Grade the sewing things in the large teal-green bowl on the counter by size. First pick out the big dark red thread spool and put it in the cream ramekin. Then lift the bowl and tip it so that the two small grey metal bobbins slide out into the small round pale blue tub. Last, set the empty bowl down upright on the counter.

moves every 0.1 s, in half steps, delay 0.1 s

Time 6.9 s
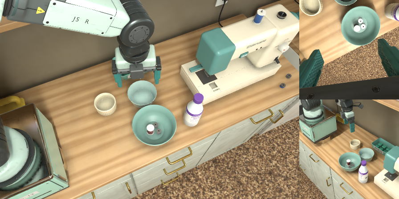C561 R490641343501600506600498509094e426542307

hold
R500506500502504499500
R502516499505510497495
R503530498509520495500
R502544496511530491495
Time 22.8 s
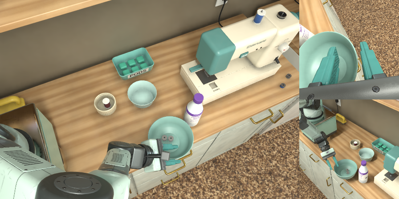C561 R521697305574563521514516402038e472589252

Re500508493
R500500500
hold
R501502502
R504510502
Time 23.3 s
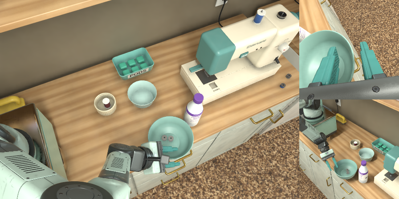C561 R521698304574564521512518402038e472591250

R508520505
R511534507
R514542508
R514542508
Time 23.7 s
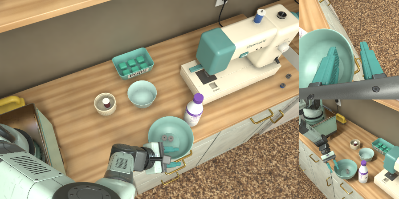C561 R523704305574564521512518402038e474596250

R511534507
R508522505
R507510503498500501462
R501506502
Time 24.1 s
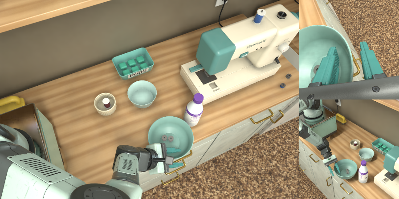C561 R525710307574564521512518402038e478603251

R500504500500500500500
R500504500
hold
hold
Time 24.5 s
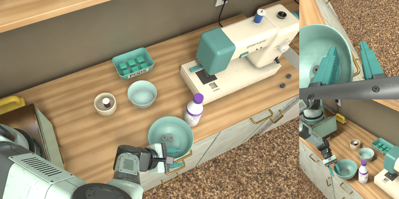C561 R525710307574564521512517402037e478604251

hold
hold
hold
R497494499
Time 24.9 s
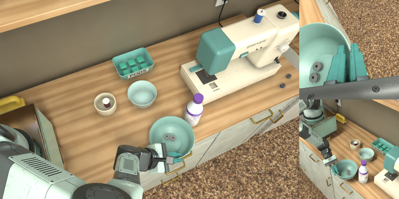C561 R525710307574564521512517402009e478604251

R495484499
R490466499497498499500
R487452501496496498500
R481434507494492494500
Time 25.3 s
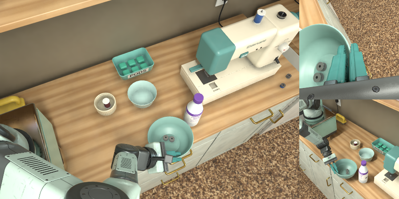C561 R524706307574564521513516402009e477601251

R474424516489488493500e477424523
R476424531482482490500e483418550
R483428550474476488500e490422572
R493442562470476485500e498438585
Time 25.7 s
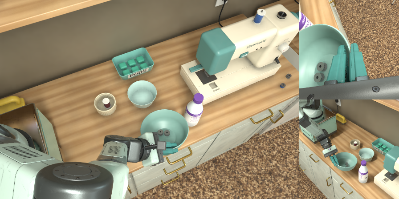C561 R519691311576561522524506403009e473586256

R500454570467476485500
R501468572467476485500
R503470575465476484500
R502474576466478486500
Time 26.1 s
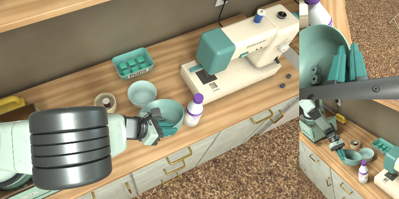C561 R519682325578558522539480410008e473575274

R501474579466476486500
R499478575467478485500
R498480574470478485500
R496482568474480488500
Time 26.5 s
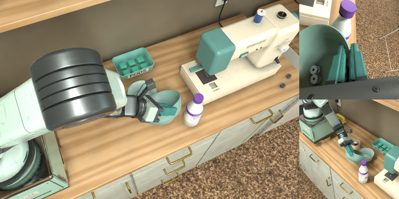C561 R519677341581554521549455426008e472571293

R498486550479486492500
R497492537484490493500
R498496524491494496500
R499498510496496498500
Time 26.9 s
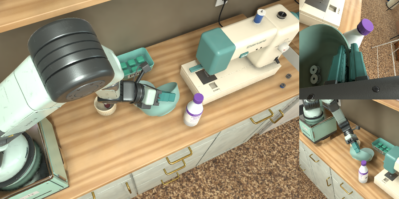C561 R518675351583552521553442438008e470570304

hold
R500500500
hold
hold
R497498507496498498500
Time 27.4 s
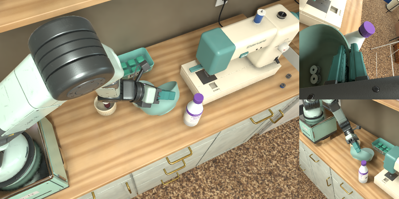C561 R518675351583552522553441439008e469570305

R492494514491496496500
R485492525485494490500
R478490534480494486500
R473490540475492482500
